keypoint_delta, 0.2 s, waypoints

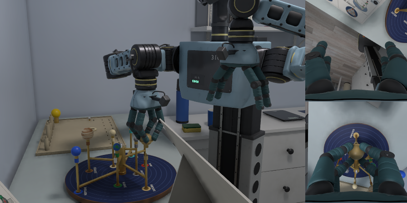R -19 265 788, 0 100 0, -78 0 -63, 10, tips 19 -13 131, 19 14 131, -19 13 131, -19 -12 131. L 205 142 697, 0 100 0, -70 0 71, 112, tips 19 66 131, 19 -66 131, -19 -66 131, -19 66 131. Base. Camera 448, 0 21 98, 100 0 0

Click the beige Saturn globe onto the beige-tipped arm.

R500507501493499494509499507t499508497i500487495m500488495r500512495 L500500500500500500500500500 B500500500
